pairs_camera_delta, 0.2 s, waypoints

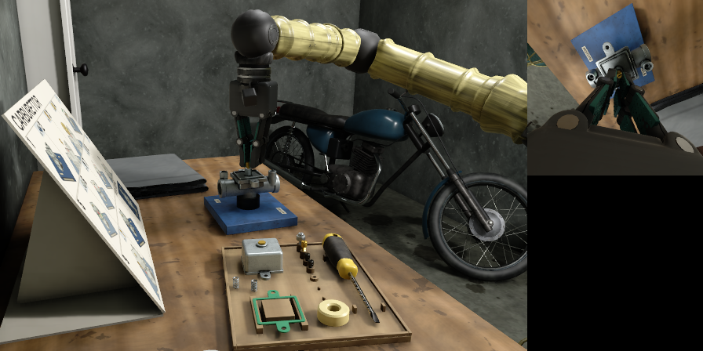R -22 -37 924, -2 96 28, -93 -12 35, 8. Camera 1164, 1 -96 -28

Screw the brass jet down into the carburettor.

position x=+7 y=+1 z=-5 rotation rx=-0.4 ry=+23.7 rz=+6.5 grip=-8
